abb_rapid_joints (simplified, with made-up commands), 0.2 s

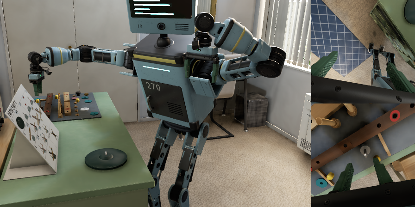R joints 125 85 -103 69 -89 89 -143, 399 -699 121, 1 -1 -100, 80 60 1, 45. L joints 164 71 -99 118 -54 115 -126, 320 351 368, 0 -1 -100, 0 -100 1, 110. Torso joints 439. Base. Camera 1346 941 643, -75 -59 -31, -62 78 1
T_ROB_R: MoveAbsJ [125.0,85.2,-102.9,68.8,-88.9,88.9,-143.3], v10, fine, tool0;
T_ROB_R: g_MoveTo 45.1;
T_ROB_L: MoveAbsJ [164.1,71.0,-99.0,118.5,-54.4,115.3,-125.6], v10, fine, tool0;
T_ROB_L: g_MoveTo 110.0;
Set_torso [439.3];
Set_base [0.0,0.0,0.0];

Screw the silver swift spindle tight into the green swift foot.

T_ROB_R: MoveAbsJ [124.0,85.2,-103.0,70.4,-88.6,87.7,-144.6], v60, fine, tool0;
Set_base [0.1,0.0,0.0];
